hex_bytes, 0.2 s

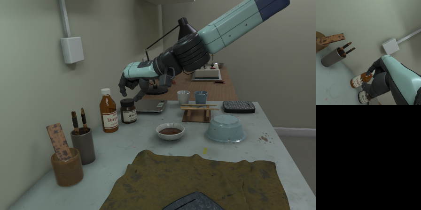R -96 193 657, -33 84 43, -89 -43 15, 11, tips 15 28 124, 15 65 125, 7 44 74, -10 40 66, -21 39 59. Camera 384, -2 33 94, 100 6 0

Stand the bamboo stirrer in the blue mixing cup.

6646D483F83685D9B4E26800800800800800800800800800800800800800800800
